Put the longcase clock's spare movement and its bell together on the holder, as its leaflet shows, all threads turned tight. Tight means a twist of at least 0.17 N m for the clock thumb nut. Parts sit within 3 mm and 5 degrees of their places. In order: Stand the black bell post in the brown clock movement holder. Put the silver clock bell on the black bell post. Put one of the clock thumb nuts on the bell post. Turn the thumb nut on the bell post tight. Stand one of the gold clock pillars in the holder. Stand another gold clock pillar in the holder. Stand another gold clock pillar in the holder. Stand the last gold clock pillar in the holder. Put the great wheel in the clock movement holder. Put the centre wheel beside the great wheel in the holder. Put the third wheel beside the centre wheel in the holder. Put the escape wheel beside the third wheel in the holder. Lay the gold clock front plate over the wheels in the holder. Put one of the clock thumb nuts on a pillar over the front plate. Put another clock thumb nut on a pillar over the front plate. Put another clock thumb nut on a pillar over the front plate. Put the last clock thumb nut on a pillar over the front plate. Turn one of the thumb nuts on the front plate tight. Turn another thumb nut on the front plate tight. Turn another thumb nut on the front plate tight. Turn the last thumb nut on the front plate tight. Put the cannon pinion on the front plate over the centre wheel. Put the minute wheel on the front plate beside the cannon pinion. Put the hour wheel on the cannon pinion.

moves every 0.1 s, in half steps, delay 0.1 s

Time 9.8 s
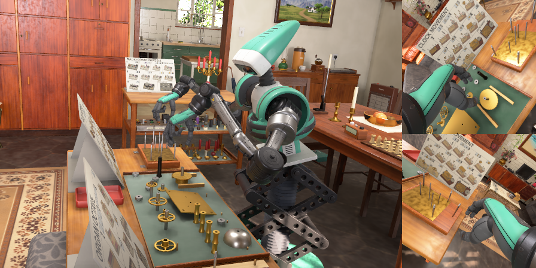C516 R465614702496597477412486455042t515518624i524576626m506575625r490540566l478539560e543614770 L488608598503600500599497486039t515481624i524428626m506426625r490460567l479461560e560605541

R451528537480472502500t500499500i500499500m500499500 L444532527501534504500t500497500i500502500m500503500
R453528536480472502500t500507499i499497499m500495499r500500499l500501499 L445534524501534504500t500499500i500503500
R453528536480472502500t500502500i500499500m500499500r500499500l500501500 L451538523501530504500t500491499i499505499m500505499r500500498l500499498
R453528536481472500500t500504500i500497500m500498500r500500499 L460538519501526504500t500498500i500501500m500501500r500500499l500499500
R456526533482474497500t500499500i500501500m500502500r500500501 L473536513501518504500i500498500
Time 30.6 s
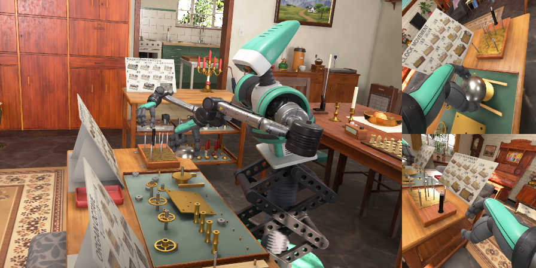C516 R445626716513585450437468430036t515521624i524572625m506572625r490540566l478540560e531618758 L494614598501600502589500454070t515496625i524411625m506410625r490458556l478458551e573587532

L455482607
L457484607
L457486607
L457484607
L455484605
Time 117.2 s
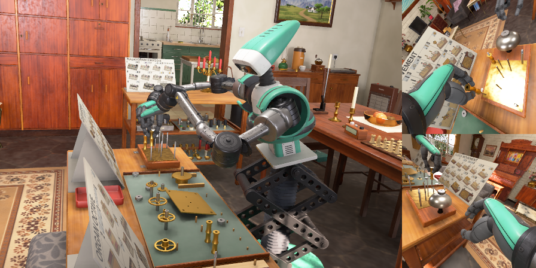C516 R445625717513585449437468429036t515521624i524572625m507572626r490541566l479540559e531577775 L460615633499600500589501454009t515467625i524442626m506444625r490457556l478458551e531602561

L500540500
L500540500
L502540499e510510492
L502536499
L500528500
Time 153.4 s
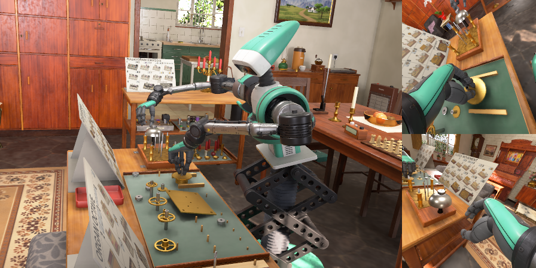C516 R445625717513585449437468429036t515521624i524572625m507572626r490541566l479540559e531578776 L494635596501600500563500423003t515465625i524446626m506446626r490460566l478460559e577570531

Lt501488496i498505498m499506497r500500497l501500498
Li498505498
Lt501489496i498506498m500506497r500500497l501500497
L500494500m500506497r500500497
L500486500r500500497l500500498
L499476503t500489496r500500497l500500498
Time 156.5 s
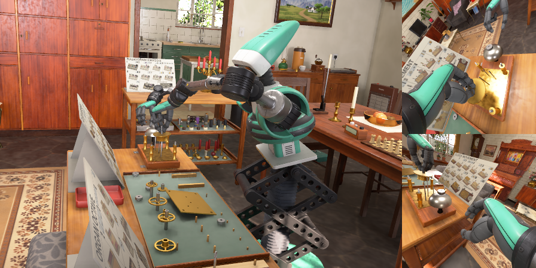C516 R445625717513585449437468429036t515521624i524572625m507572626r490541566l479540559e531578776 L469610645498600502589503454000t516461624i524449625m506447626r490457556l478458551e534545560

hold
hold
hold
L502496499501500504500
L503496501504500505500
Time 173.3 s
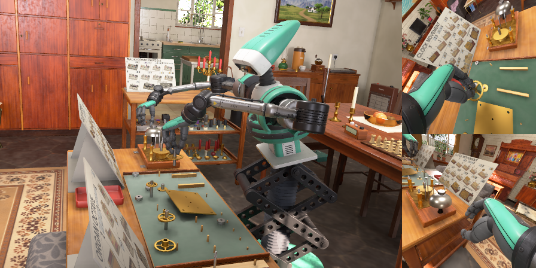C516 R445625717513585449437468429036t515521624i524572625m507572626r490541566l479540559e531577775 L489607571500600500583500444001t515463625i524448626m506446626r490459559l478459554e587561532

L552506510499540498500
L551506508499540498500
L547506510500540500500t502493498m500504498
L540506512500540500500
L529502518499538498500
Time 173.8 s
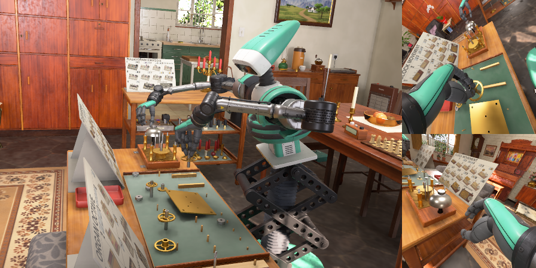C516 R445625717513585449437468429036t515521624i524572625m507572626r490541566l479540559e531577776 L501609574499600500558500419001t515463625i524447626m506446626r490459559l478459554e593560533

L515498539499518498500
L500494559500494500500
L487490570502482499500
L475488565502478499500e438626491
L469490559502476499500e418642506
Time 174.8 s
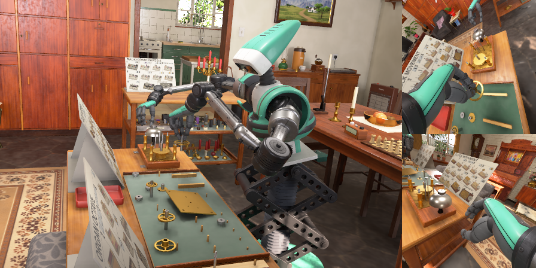C516 R445625717513585449437468429036t515521624i524572625m507572626r490541566l479540559e531577775 L490604608501600500574500433001t516463625i524447626m506447626r490459559l478459554e562595537

L448482603500466500500
L450482603500464500500
L449482601501464502500
L449482601499466503500
L449482601500466500500t500493498
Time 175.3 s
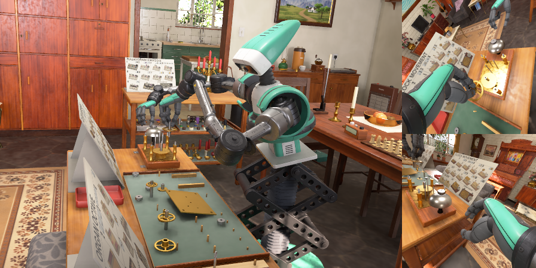C516 R445625717513585450437468429036t515521624i524572625m507572626r490541566l479540559e531577775 L476599634500600500591500459001t516463625i524447626m506447626r490459559l478459554e533597557

L453488593500468500500
L459498581501470502500
L472510556499478503500
L484522528
L494522508500498500500
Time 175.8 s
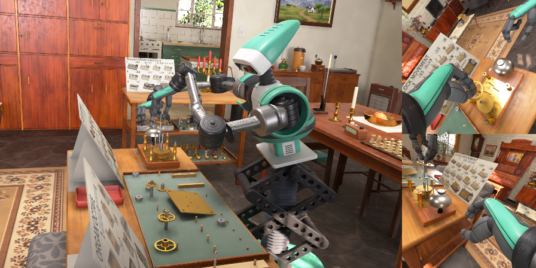C516 R445625717513585449437468429036t515521624i524572625m507572626r490541566l479540559e531577775 L466599654499600499598500482001t516463625i524447626m506447626r490459559l478459554e517591580

L498514501
hold
hold
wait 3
L502500499
L503502503
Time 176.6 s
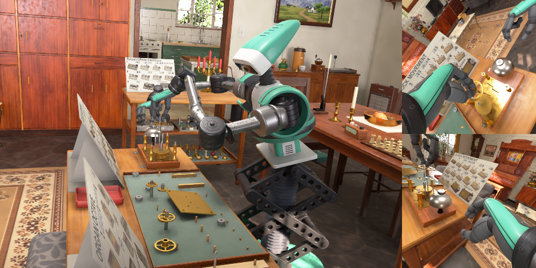C516 R445625717513585449437468429036t515521624i524572625m507572626r490541566l479540559e531577775 L465601655500600499598500482001t516463625i524447626m506447626r490459559l478459554e518592580

L503502503501500502500
hold
hold
hold
Lt499493498i499503499
hold
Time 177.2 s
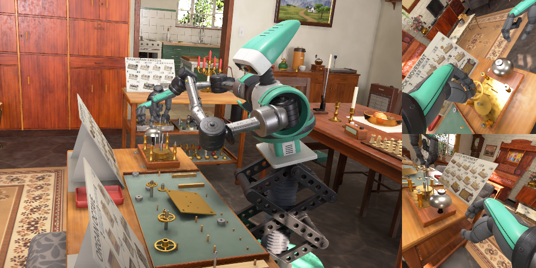C516 R445625717513585449437468429036t515521624i524572625m507572626r490541566l479540559e531577775 L466601655499600499598501482001t516463625i524447626m506447626r490459559l478459554e518593580

hold
hold
hold
L501498502
hold
hold
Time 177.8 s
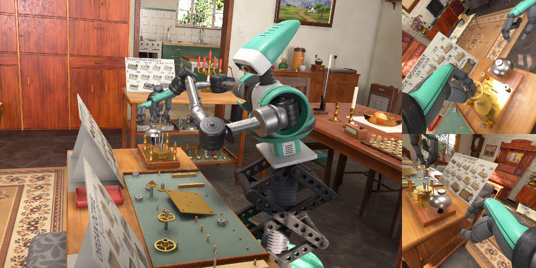C516 R445625717513585449437468429036t515521624i524572625m507572626r490541566l479540559e531577775 L466601655499600499598501482001t515463625i524447626m506447626r490459559l478459554e518593580

L500500500
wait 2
L500500500
L500504500
L502506499
L502506499
L500504500
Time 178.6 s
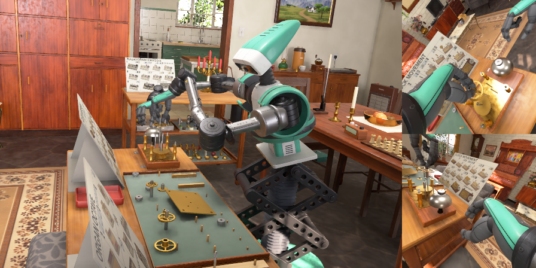C516 R445625717513585449437468429036t515521624i524572625m507572626r490541566l479540559e531577775 L466602655499600499598501482001t515463625i524447626m506447626r490459559l478459554e518593580

L500504500
L500506500
L502506499
hold
hold
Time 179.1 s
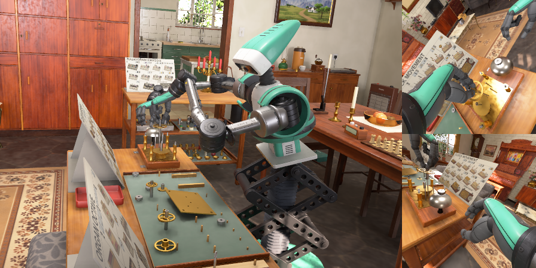C516 R445625717513585449437468429036t515521624i524572625m507572626r490541566l479540559e531577775 L466604655499600499598501482001t515463625i524447626m506447626r490459559l478459554e518594580

L500500500
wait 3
L500514500501500502500
L501530502
L502542499
L502540499
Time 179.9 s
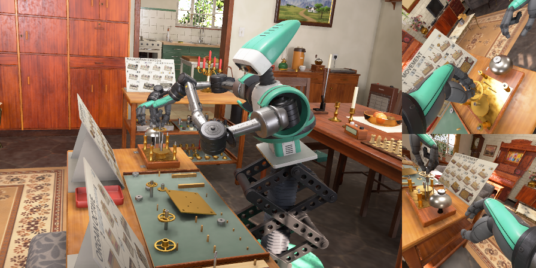C516 R445625717513585449437468429036t515521624i524572625m507572626r490541566l479540559e531577775 L466609655498600500598502482001t515463625i524447626m506447626r490459559l478459554e520597579

L500542500
L500542500e508514491
L500542500
L500540500
L500538500
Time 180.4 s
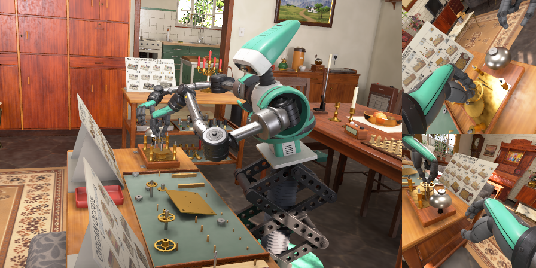C516 R445625717513585449437468429036t515521624i524572625m507572626r490541566l479540559e531577775 L466619655498600500598502482001t515463625i524447626m506447626r490459559l478459554e522601577

L500538500
L500528500
L500516500t501493498
hold
hold
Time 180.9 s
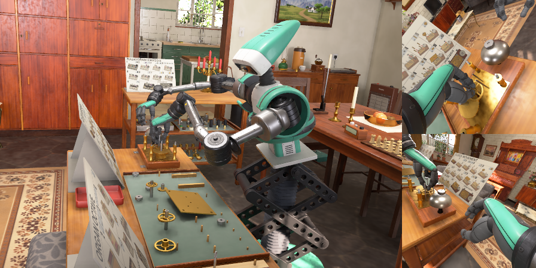C516 R445625717513585449437468429036t515521624i524572625m507572626r490541566l479540559e531577775 L466626655498600500598502482001t515464625i524447626m506447626r490459559l478459554e524605576

hold
hold
L500500500
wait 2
Lt501496499i499502499m500502499
L500498500t499500500i500501500m500501500
Lt500501500i500499500m500499500
L500492500t500502500i500498500m500498500
L502468499t500502500i500497500m500497500
L501440497t500502500i500497500m500497500
L502422487498502501500t500507500i500490500m500491500r500500502l500500502
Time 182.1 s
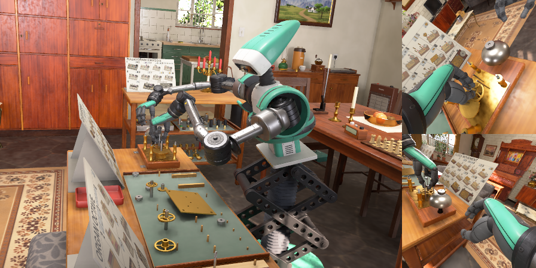C516 R445625717513585449437468429036t515521624i524572625m507572626r490541566l479540559e531577775 L466624655498600500598502482006t515466625i524445626m506444626r490459559l478459554e523604576

L504420473500504500500t500509499i500487499m500488499e491462486
L507442451500506500500t500506499
L510470427500508500500i500495500m500496500r500500502l500500502
L513492405499510498500
L514502390499512498500r500500502
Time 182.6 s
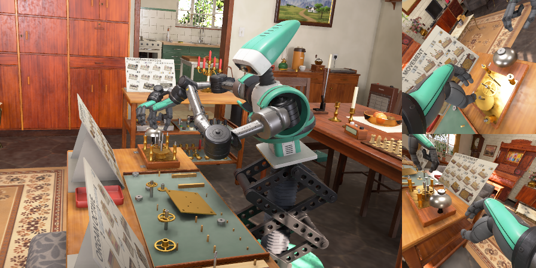C516 R445625717513585449437468430036t515521624i524572625m507572626r490541566l479540559e531577775 L467608643498600500597502477027t515474624i524432625m506432625r490459562l478459556e526598566

L514508384500514500500r500500502l500500501
L516510383500514500500r500500502e583496412
L517508385499514498500r500500502e585488419
L515508386499512498500l501501501e588482429
L515508386499512498500r500501501
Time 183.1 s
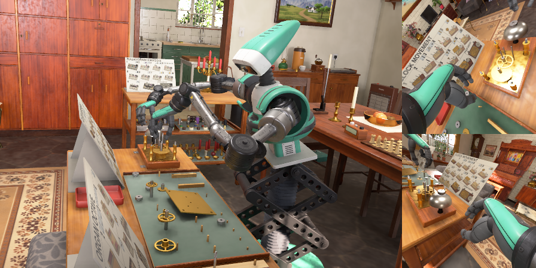C516 R445625717513585449437468429036t515521624i524572625m507572626r490541566l479540559e531577775 L471610617498600500594502467027t515475624i524432626m506432626r490459565l478459558e543598548

L514508384500514500500
L516508383500514500500l500501501
L516508383500512500500
L515508386499512498500
L515508386499514498500
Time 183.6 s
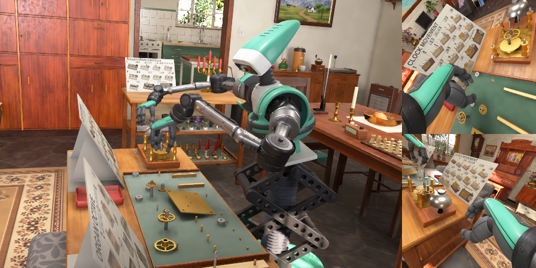C516 R445625717513585449437468429036t515521624i524572625m507572626r490541566l479540559e531577775 L476612587498600500590502456027t515475624i524432626m506432626r490460566l478461559e567590535

L515508386499514498500
L517508385500514500500
L517510385500514500500
L514508384498514501500
L515510386497514499500
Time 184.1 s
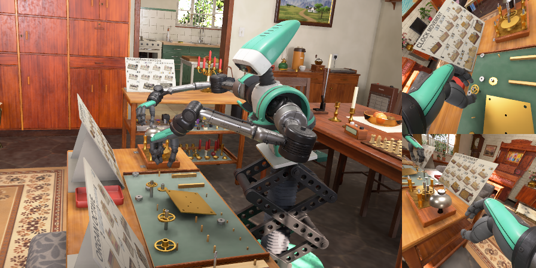C516 R445625717513585449437468430036t515521624i524572625m507572626r490541566l479540559e531577775 L480614557499600501584502445027t515475624i524432626m506432626r490460566l478461559e581581531

L515510386499512498500
L517510385499512498500
L517508385499514498500e474518504
L516508387497514499500
L515512392497512499500
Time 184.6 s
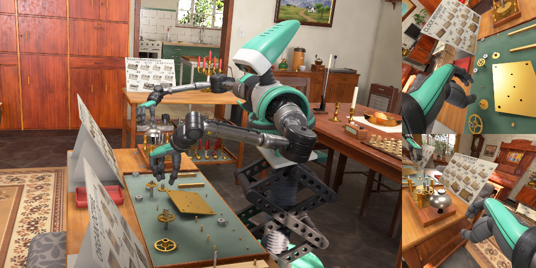C516 R445625717513585449437468429036t515521624i524572625m507572626r490541566l479540559e531577775 L484617524499600501576501435027t515475624i524432626m506432626r490460566l478461559e577583531

L513524412499510498500
L508534436499508498500
L503536465
L500532487497502499500
L501520497
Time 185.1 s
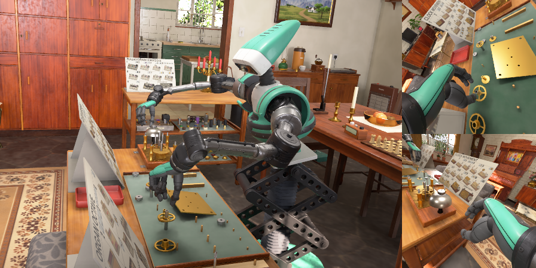C516 R445625717513585450437468429036t515521624i524572625m507572626r490541566l479540559e531577775 L487623506499600501571501430027t515475624i524432626m506432626r490460566l478461559e568587534

L501508502
hold
hold
hold
L500510500
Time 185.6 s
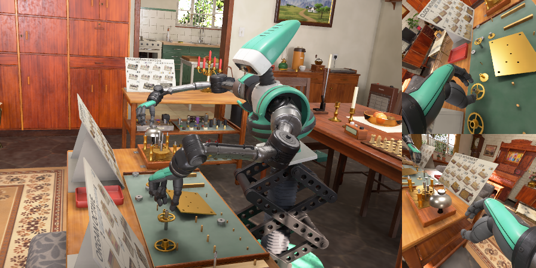C516 R445625717513585449437468429036t515521624i524572625m507572626r490541566l479540559e531577775 L487626506500600500571500430027t515475624i524432626m506432626r490460566l478461559e568588534

L500522500
L501524502
L501518502
L500514500
L500514500
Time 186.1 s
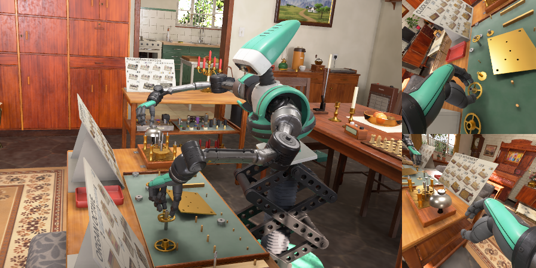C516 R445625717513585449437468429036t515521624i524572625m507572626r490541566l479540559e531577775 L487631506500600500571500430027t515475624i524432626m506432626r490460566l478461559e569589534

hold
hold
hold
Lt500498500i500504500m500503500
Lt500496500i500506500m500506500
Lt500496500i500506500
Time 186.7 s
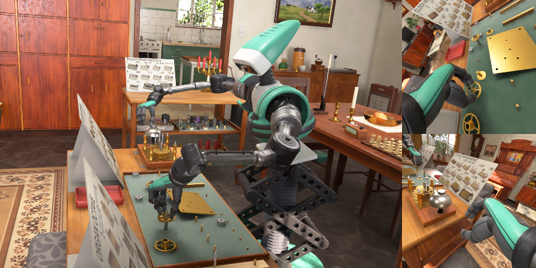C516 R445625717513585449437468429036t515521624i524572625m507572626r490541566l479540559e531577775 L487632506500600500571500430022t515473624i524435626m506435626r490460566l478461559e569590534

Lt500496501i499506500m500506500
Lt500496501i500506500m500506500
Lt500496500i500506500m500506500
Lt500493500i500506500m500506500
Lt500493500i500507500m500506500
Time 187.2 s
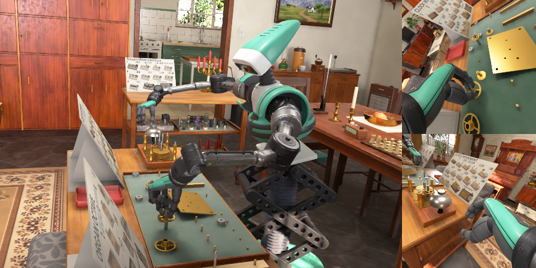C516 R445625717513585449437468429036t515521624i524572625m507572626r490541566l479540559e531577775 L487632506500600500571500430008t515467625i524443626m506444626r490460566l478461559e569590534

Lt500494499m500505499
L500500500i499503498m500502498l501500500
L500498500t501493497m500503497r500500498l501500498
L500490500t501494498r500500497
L500480500m500502499r500500497l500500497
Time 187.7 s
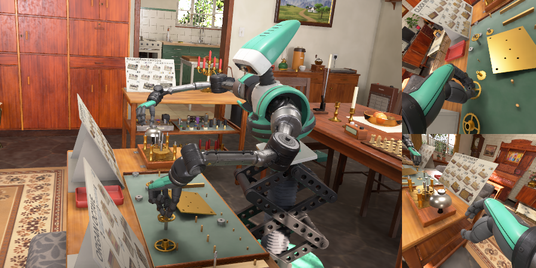C516 R445625717513585449437468429036t515521624i524572625m507572626r490541566l479540559e531577775 L487632506500600500571500430002t515464625i524447625m507446625r490460565l479461558e569590534

L500470500r500500497
L501464502r500499498l500499498
L500456513
L499450528
L494448552498502501500
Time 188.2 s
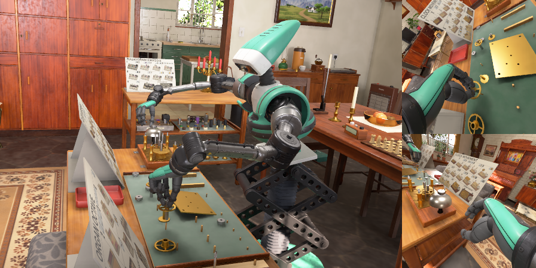C516 R445625717513585449437468429036t515521624i524572625m507572626r490541566l479540559e531577775 L486622509500600500571500430002t515464625i524446625m507446625r490459561l479460555e570587533

L491454576t500495498i499503499m499503499r500499499l500500499
L489462596500502500500r500499498e533480491
L489466602
L489472607503502501500
L488476611
